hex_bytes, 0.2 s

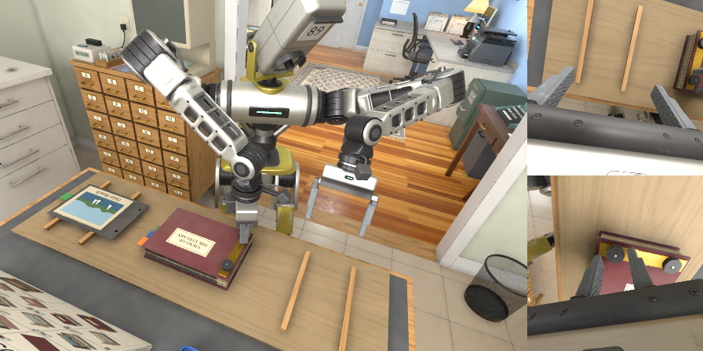R -1 545 501, 0 100 0, 9 0 -100, 35. L 203 458 469, -15 90 -40, -93 0 36, 110. Base. Camera 626, 5 59 80, 100 -9 0

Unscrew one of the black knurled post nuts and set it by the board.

8007FF8697FF7FE947AEE800800800800800800000800800800
